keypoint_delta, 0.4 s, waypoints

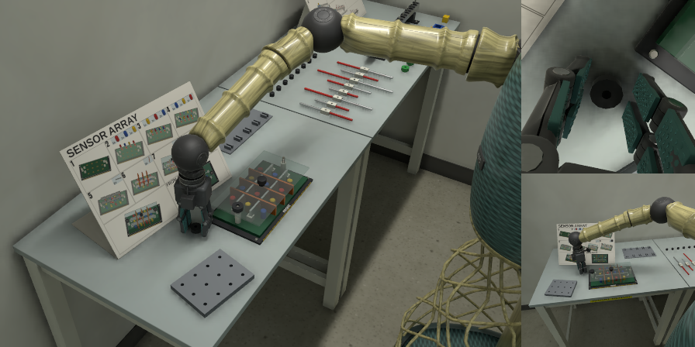R -154 1031 1036, 0 100 -1, 97 0 -23, 43. Camera 1058, 1 64 77, 100 -1 0

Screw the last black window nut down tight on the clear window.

R500504499540499492462499510
